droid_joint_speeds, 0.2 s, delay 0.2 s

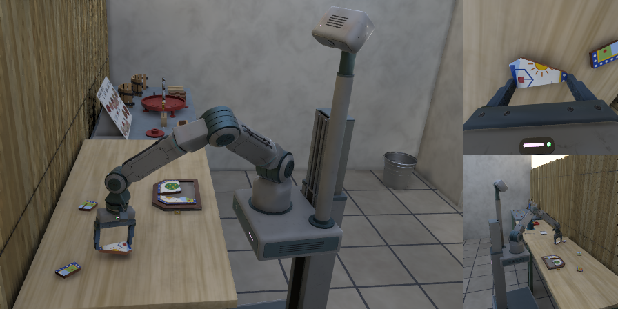R joints -41 51 -44 94 47 47 51, 628 116 45, 12 2 -99, 95 28 12, 95. Torso joints 528. Base. Camera 607 1358 895, -25 -88 -40, -97 25 6

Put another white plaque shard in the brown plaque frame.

[0.43, -0.49, 0.17, 0.67, 0.30, -0.55, -0.72, 0.25, 0.000, 0.000, 0.000, 0.00]
